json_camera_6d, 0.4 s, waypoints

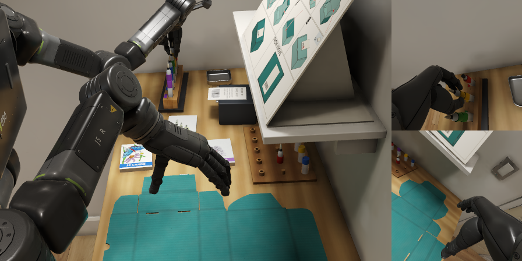R -13 93 869, 5 84 54, 99 -9 5, 96, tips 15 -12 123, 21 106 124, 4 106 125, -13 107 122, -28 104 102. L -74 -260 1666, 5 84 54, 50 45 -74, 16, tips 15 -31 124, 24 -61 125, 6 -62 125, -10 -40 66, -21 -39 60. Base. Camera 807, -5 -84 -54
{"right": {"position": [-0.013, 0.093, 0.869], "rotation": [-0.092, -0.535, 0.840, 0.994, -0.093, 0.050], "gripper": 0.096, "thumb": [0.015, -0.012, 0.123], "index": [0.021, 0.106, 0.124], "middle": [0.004, 0.106, 0.125], "ring": [-0.013, 0.107, 0.122], "little": [-0.028, 0.104, 0.102]}, "left": {"position": [-0.074, -0.260, 1.666], "rotation": [0.865, -0.309, 0.396, 0.500, 0.450, -0.740], "gripper": 0.016, "thumb": [0.015, -0.031, 0.124], "index": [0.024, -0.061, 0.125], "middle": [0.006, -0.062, 0.125], "ring": [-0.010, -0.040, 0.066], "little": [-0.021, -0.039, 0.060]}, "base": [0.000, 0.000, 0.000]}

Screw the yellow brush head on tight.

{"right": {"position": [-0.013, 0.092, 0.869], "rotation": [-0.092, -0.536, 0.839, 0.994, -0.092, 0.050], "gripper": 0.096, "thumb": [0.015, -0.012, 0.123], "index": [0.021, 0.106, 0.124], "middle": [0.004, 0.106, 0.125], "ring": [-0.013, 0.107, 0.122], "little": [-0.028, 0.104, 0.102]}, "left": {"position": [-0.075, -0.261, 1.667], "rotation": [0.849, -0.316, 0.422, 0.526, 0.438, -0.729], "gripper": 0.000, "thumb": [0.016, -0.037, 0.122], "index": [0.024, -0.057, 0.124], "middle": [0.006, -0.056, 0.124], "ring": [-0.010, -0.040, 0.065], "little": [-0.021, -0.039, 0.059]}, "base": [0.000, 0.000, 0.000]}
